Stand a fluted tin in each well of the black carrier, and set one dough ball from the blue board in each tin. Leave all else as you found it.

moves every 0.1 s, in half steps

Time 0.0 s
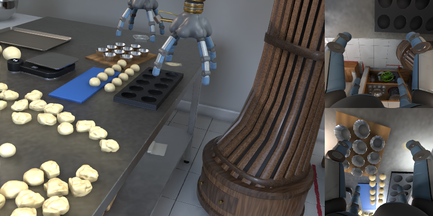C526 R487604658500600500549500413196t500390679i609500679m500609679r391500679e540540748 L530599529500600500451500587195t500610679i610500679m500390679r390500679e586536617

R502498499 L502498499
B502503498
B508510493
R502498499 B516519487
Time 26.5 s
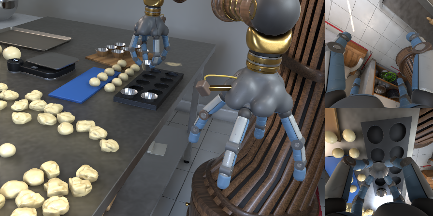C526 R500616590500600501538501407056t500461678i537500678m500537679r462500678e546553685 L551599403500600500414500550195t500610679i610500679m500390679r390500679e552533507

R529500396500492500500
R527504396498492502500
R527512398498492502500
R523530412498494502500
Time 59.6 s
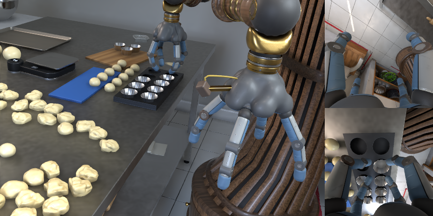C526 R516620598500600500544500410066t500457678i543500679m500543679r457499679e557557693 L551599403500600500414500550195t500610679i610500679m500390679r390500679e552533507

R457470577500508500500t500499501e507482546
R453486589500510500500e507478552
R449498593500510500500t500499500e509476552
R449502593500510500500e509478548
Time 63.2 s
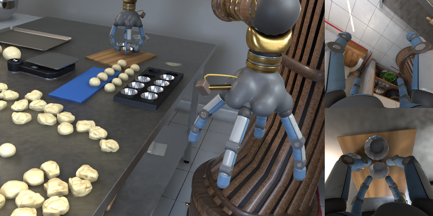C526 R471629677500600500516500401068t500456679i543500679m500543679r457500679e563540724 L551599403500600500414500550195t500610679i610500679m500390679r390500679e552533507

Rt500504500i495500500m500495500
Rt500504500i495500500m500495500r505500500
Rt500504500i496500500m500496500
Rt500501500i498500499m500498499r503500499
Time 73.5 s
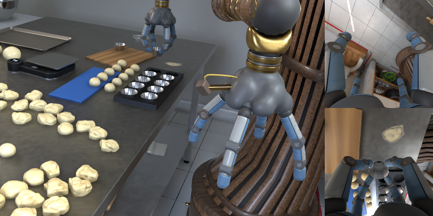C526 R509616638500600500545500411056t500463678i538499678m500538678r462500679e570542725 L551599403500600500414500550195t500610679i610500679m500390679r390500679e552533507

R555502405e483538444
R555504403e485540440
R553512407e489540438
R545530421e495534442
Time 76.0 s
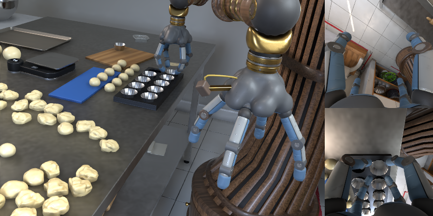C526 R524625611500600500545500411064t500458678i542500679m500542678r457499679e567554706 L551599403500600500414500550195t500610679i610500679m500390679r390500679e552533507

R482452526t500498500i502500500e494490514
R465456548e496484526
R451470565e495476536
R441486577e495472540
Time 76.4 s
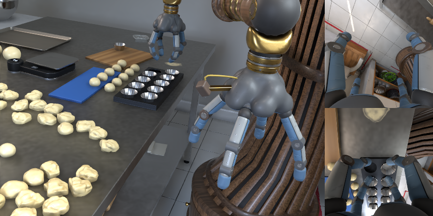C526 R515617623500600500545500411067t500457678i544500679m500543678r457499679e566551712 L551599403500600500414500550195t500610679i610500679m500390679r390500679e552533507

R439496583e497472540
R439500583e497472538
R439502581e496472534
R439504581e496474530
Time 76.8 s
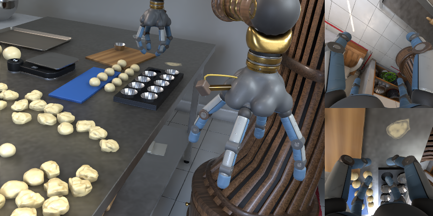C526 R501618641501600500546500411067t500456678i544500679m500543678r457499679e566544721 L551599403500600500414500550195t500610679i610500679m500390679r390500679e552533507

R439504581
R439502581
R439502581
R439502581
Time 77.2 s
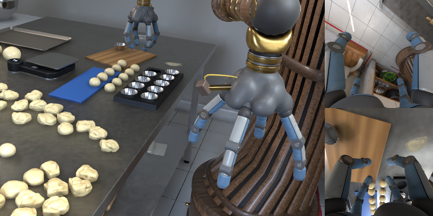C526 R487619659501600500546499411067t500456678i544500679m500543678r457499679e565538727 L551599403500600500414500550195t500610679i610500679m500390679r390500679e552533507

R441502581
R441502581
R439502579
R439502579
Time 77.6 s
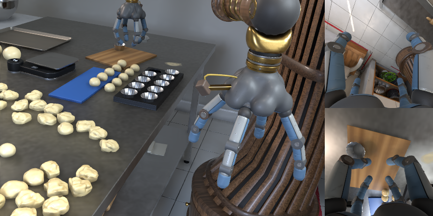C526 R473620677501600500546499411067t500456678i544500679m500543678r457499679e561532731 L551599403500600500414500550195t500610679i610500679m500390679r390500679e552533507

R443502577
R447502573
R457500559
R471498540
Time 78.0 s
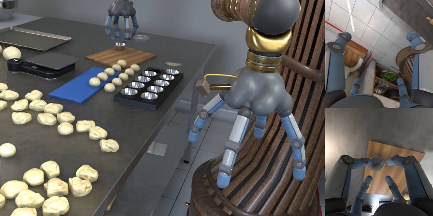C526 R461620692501600499546499411067t500456678i544500679m500543678r457499679e556528732 L551599404500600500414500550195t500610679i610500679m500390679r390500679e552533507

R488498518
R498498504
hold
hold
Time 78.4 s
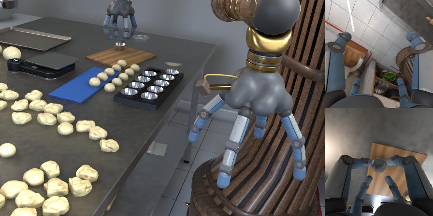C526 R460620693500600500545500411067t500456678i544500679m500543678r457499679e555527732 L551599403500600500414500550195t500610679i610500679m500390679r390500679e552533507

hold
hold
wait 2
R504514498
R504532498
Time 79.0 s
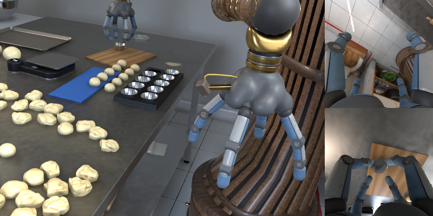C526 R460623693500600500545500411067t500456678i544500679m500543678r457499679e555528731 L551599403500600500414500550195t500610679i610500679m500390679r390500679e552533507

R502538498
R502532498
R504516498
R504502500
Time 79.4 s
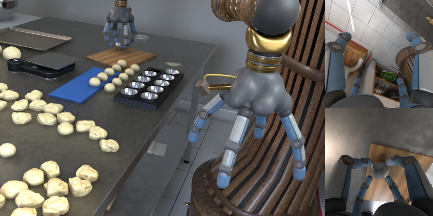C526 R460629693500600500545500411067t500456678i544500679m500543678r457499679e555530729 L551599403500600500414500550195t500610679i610500679m500390679r390500679e552533507

R502498500
hold
Rt500502500i497500500m500498500r503501500
Rt500504500i495500500m500496500r506501500
hold
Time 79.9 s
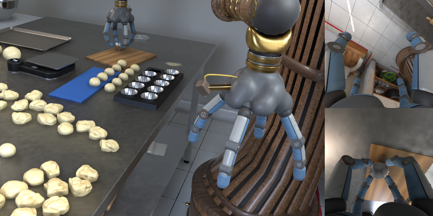C526 R460629693500600500545500411062t500459678i541500679m500541678r460500679e555531729 L551599403500600500414500550195t500610679i610500679m500390679r390500679e552533507

Rt500504501i495500500m500496501r505500500
Rt500504501i499500500m500496501r501500500
Rt500501500i497500499m500499500r504500499
Rt500503498i492500497m500495497r508500497
Ri491500496m500494496r510500496
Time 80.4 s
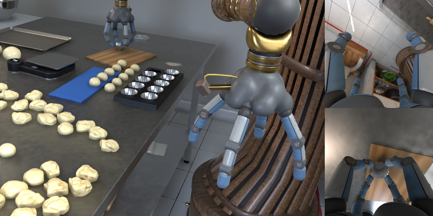C526 R460629693500600500545500411057t500462679i539500679m500538679r462500679e555531729 L551599403500600500414500550195t500610679i610500679m500390679r390500679e552533507

R502494500t500503498i492500497m500495498r509500497
R504474498r508500497
R506452492
R520446468
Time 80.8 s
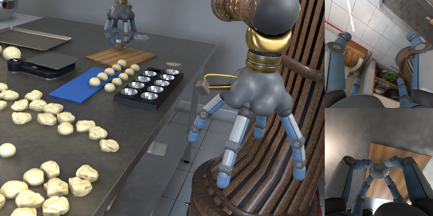C526 R461624692500600500545500411056t500462678i539499678m500537678r463500679e555529731 L551599403500600500414500550195t500610679i610500679m500390679r390500679e552533507

R537452443
R549468423
R555482411e504514488
R557492407
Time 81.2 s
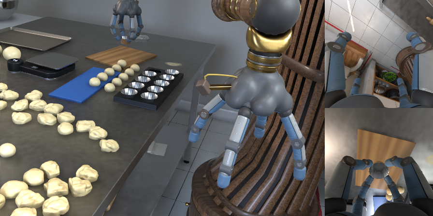C526 R470616676500600500545500411056t500462678i539499678m500537678r463500679e559531731 L551598403500600500414500550195t500610679i610500679m500390679r390500679e552533507

R557498407
R557500407
R557498407
R557500407
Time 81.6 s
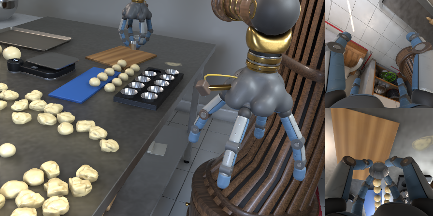C526 R483616655500600500545500411056t500462678i539499678m500537678r463500679e560537726 L551599403500600500414500550195t500610679i610500679m500390679r390500679e552533507

R557500409
R557500407
R557500409
R557506409
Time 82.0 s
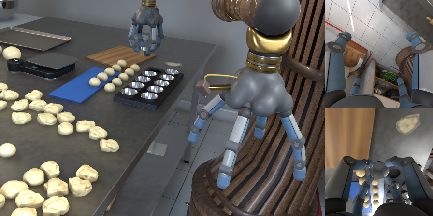C526 R495616635500600500545500411056t500462678i539499678m500537678r463500679e559543718 L551599403500600500414500550195t500610679i610500679m500390679r390500679e552533507

R555514413m501496499r508499497
R547530425
R537546443
R520552468
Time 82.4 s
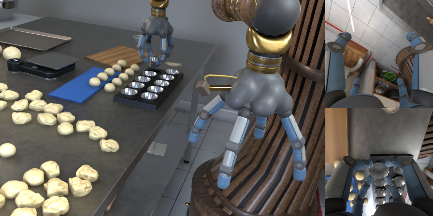C526 R505623618500600500545500411056t500462678i539499679m500537678r463500679e558549708 L551599403500600500414500550195t500610679i610500679m500390679r390500679e552533507

R508546492e508516484
R502526502
hold
hold
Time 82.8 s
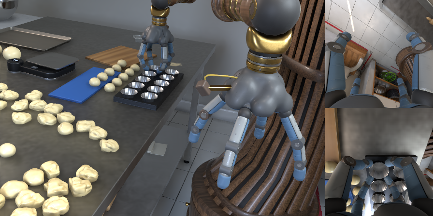C526 R506629617500600500545500411056t500462678i539499679m500537678r463500679e559551706 L551599403500600500414500550195t500610679i610500679m500390679r390500679e552533507

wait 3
R502500502
hold
hold
R500498502
hold
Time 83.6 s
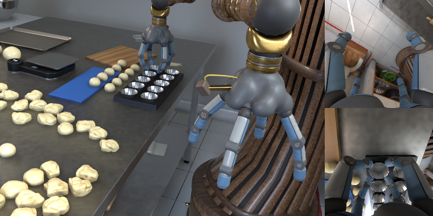C526 R506629617500600500545500411056t500462678i539499679m500537678r463500679e559551706 L551599403500600500414500550195t500610679i610500679m500390679r390500679e552533507

hold
R502500502t500501500i496500499m501498500r504499499
Rt500501500i499500500m500499500r501500500
Rt500499500i501500500m500501500r499500500
R502498500t500498500i502500500m500502500r498500500
R502496500t500497500i502500500m500503500r498500500
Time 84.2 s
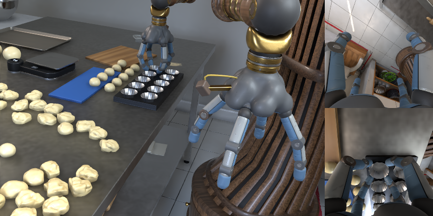C526 R506630617500600500545500411059t500461678i540499679m500539679r461500679e559551706 L551599403500600500414500550195t500610679i610500679m500390679r390500679e552533507

R502490502t500497500i503500500m500503500r497500500
R500472502m500503500r496500500
R492458504m500503500
R470466514500506500500t500499500
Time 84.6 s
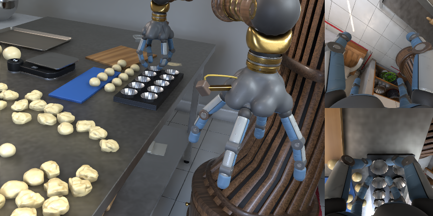C526 R505624617500600500545500411065t500458678i543499679m500542679r457500679e558550707 L551599403500600500414500550195t500610679i610500679m500390679r390500679e552533507

R446482525500514500500
R428502531500520500500
R424516533500524500500i501501500
R438518529500520500500t500499500
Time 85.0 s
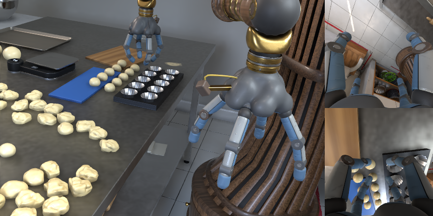C526 R490624623501600500532500405067t500457678i543499679m500543679r457500679e554549705 L551599403500600500414500550195t500610679i610500679m500390679r390500679e552533507

R458512519500514502500
R480506512
R496500504
hold
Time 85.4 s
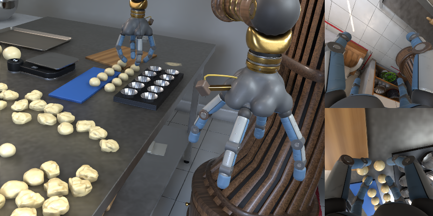C526 R484626626500600500526500403068t500456678i544500679m500543679r457500679e553549704 L551599403500600500414500550195t500610679i610500679m500390679r390500679e552533507

hold
R502520500t500502500i497500499m500498500r504500499
R504540500t500507500i491500499m500492500r510500499
R504538500t500511500i488500500m500488500r513500500
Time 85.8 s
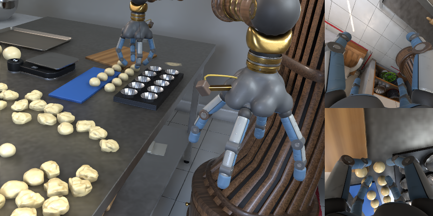C526 R484630626500600500526500403063t500459678i541500679m500541679r460500679e554550703 L551599403500600500414500550195t500610679i610500679m500390679r390500679e552533507

R502528500t500511500i489500500m500488500r512500500
R502516500t500511500i490500500m500493500r505500500
Rt500504501i495500500m500495500r505500500
Rt500501500i499500500m500499500r501500500
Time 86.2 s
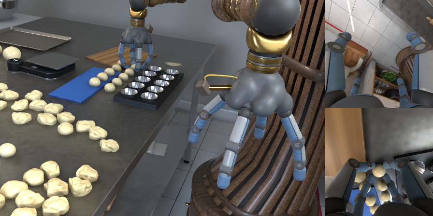C526 R484634626500600500526500404039t500471679i529500679m500530679r471500679e554551702 L551599403500600500414500550195t500610679i610500679m500390679r390500679e552533507

Rt500501499i497500499m500496499r505500499
Rt500502499m500496499
hold
Rr503500499
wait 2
Ri498500499m500498499
hold
R502494502
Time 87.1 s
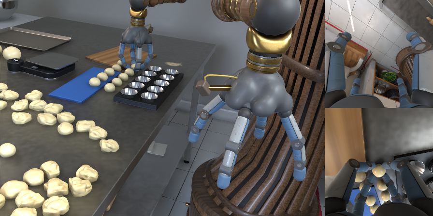C526 R484634626500600500526500404035t500472678i527500678m500527678r474500679e554551702 L551599403500600500414500550195t500610679i610500679m500390679r390500679e552533507

R502478502
R506458500
R522444492500496500500
R544442485500492500500
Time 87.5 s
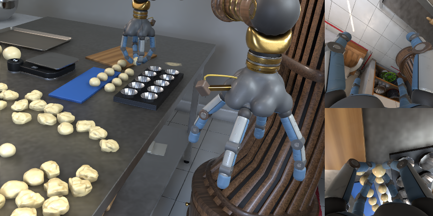C526 R488625625500600500528500404035t500472678i527500678m500527678r474500679e554550704 L551599403500600500414500550195t500610679i610500679m500390679r390500679e552533507

R568456477500490500500
R582472471500488500500
R588486467500486498500
R592496467500486498500
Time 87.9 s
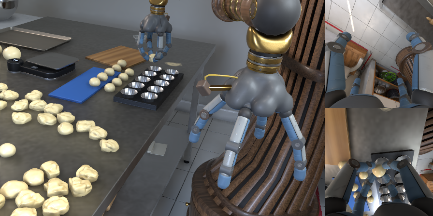C526 R506619618499600500537500407035t500472678i527500678m500527678r474500678e559551707 L551599403500600500414500550195t500610679i610500679m500390679r390500679e552533507

R590504467500486498500e522510498
R584506471500486498500e518510496
R568512475500490498500
R548518485
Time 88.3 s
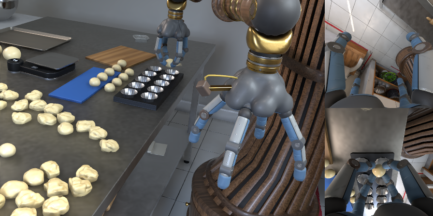C526 R522621612499600500545500411035t500472678i527500678m500527678r474500678e563552708 L551599403500600500414500550195t500610679i610500679m500390679r390500679e552533507

R526528492
R508532500
R502520502
hold
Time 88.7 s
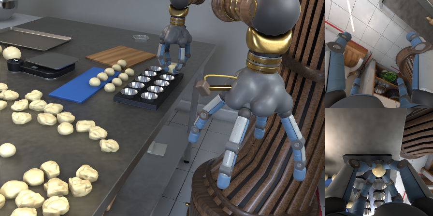C526 R524627611500600500545500411035t500472678i527500678m500527678r475500678e564553707 L551599403500600500414500550195t500610679i610500679m500390679r390500679e552533507

R502500500500498500500
hold
hold
Rt500498500i502500500m500502500r497500500
R502496502t500492500i509500500m500509500r490500500
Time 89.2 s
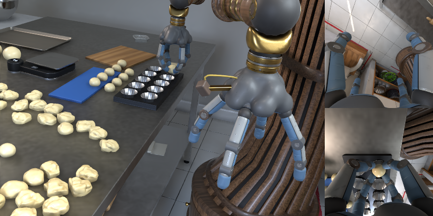C526 R524627611500600500546500411037t500471678i528500678m500527678r473500678e564553707 L551599403500600500414500550195t500610679i610500679m500390679r390500679e552533507

R502494502t500488501i513500501m500514501r486500501
R500490502r488500501
R498476502t500494500
R494464504e498500498
